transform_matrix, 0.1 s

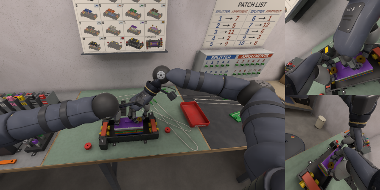R 461 -139 98, 0 0 -100, -8 100 0, 17, tips 16 31 124, 24 63 125, 6 63 125, -10 40 57, -21 40 52. L 486 -40 97, 0 -1 -100, -100 9 0, 16, tips 14 -31 124, 24 -63 125, 6 -62 125, -10 -42 57, -22 -41 52. Base. Head -20 39. Camera 130 -29 516, 73 -27 -62, -35 -94 0
right matrix: -0.997 -0.082 0.002 0.461 -0.082 0.997 0.000 -0.139 -0.002 0.000 -1.000 0.098; gripper: 0.017; thumb: 0.016 0.031 0.124; index: 0.024 0.063 0.125; middle: 0.006 0.063 0.125; ring: -0.010 0.040 0.057; little: -0.021 0.040 0.052
left matrix: -0.086 -0.996 0.001 0.486 -0.996 0.086 -0.007 -0.040 0.007 -0.002 -1.000 0.097; gripper: 0.016; thumb: 0.014 -0.031 0.124; index: 0.024 -0.063 0.125; middle: 0.006 -0.062 0.125; ring: -0.010 -0.042 0.057; little: -0.022 -0.041 0.052
base: 0.000 0.000 0.000
head: -0.357 0.675

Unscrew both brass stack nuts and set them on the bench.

right matrix: -0.967 -0.254 0.002 0.461 -0.254 0.967 0.000 -0.140 -0.002 0.000 -1.000 0.098; gripper: 0.003; thumb: 0.016 0.030 0.124; index: 0.025 0.063 0.125; middle: 0.005 0.063 0.125; ring: -0.009 0.039 0.058; little: -0.021 0.039 0.053
left matrix: 0.089 -0.996 0.005 0.486 -0.996 -0.089 0.001 -0.041 -0.001 -0.005 -1.000 0.098; gripper: 0.003; thumb: 0.014 -0.032 0.124; index: 0.024 -0.064 0.125; middle: 0.006 -0.063 0.125; ring: -0.010 -0.041 0.057; little: -0.022 -0.041 0.053
